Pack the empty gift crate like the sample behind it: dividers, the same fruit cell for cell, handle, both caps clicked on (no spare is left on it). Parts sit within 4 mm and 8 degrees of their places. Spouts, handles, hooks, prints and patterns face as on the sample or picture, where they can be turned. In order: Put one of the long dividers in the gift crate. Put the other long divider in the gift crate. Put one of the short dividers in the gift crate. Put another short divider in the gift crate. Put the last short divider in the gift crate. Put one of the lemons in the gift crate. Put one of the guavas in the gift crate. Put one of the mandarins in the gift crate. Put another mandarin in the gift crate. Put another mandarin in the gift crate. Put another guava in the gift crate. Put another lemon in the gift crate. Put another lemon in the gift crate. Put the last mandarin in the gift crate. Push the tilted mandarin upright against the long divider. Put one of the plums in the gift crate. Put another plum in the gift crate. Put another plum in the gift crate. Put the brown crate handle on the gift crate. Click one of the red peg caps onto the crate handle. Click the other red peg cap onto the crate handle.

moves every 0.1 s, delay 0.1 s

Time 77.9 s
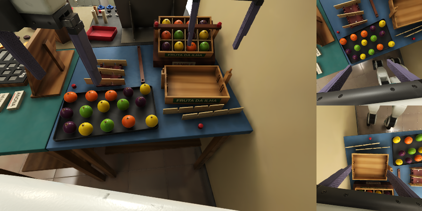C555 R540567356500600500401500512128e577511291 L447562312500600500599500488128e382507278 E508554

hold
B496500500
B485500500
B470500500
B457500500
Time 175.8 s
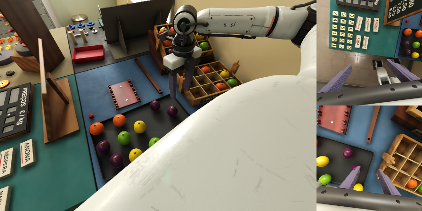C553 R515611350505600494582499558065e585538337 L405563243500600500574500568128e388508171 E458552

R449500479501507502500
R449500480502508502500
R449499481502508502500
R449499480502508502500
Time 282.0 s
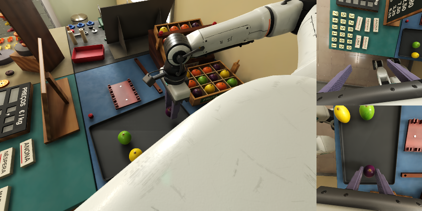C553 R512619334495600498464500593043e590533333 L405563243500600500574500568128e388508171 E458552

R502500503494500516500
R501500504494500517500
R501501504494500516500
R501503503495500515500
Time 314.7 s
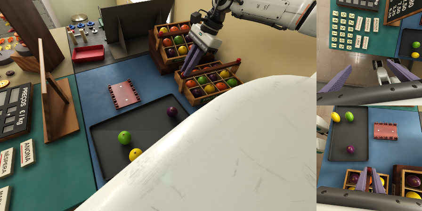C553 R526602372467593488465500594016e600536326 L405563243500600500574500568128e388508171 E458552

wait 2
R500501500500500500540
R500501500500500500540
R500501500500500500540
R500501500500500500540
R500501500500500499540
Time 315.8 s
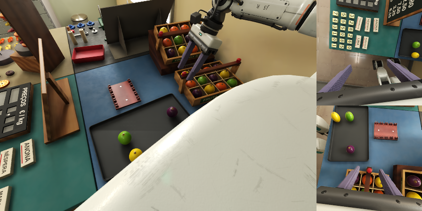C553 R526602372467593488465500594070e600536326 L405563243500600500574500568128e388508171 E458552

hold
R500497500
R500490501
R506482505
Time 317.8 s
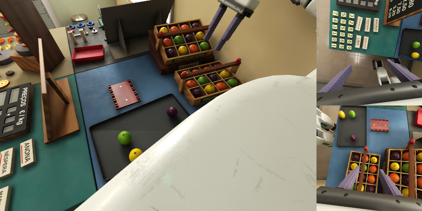C553 R551580389467593488465500594070e597534328 L405563243500600500574500568128e388508171 E458552

hold
hold
hold
hold
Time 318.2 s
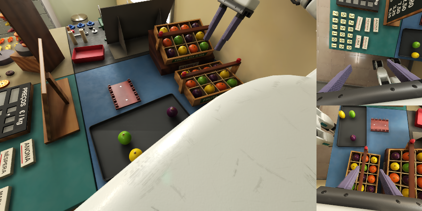C553 R551580389467593488465500594070e597534328 L405563243500600500574500568128e388508171 E458552

done
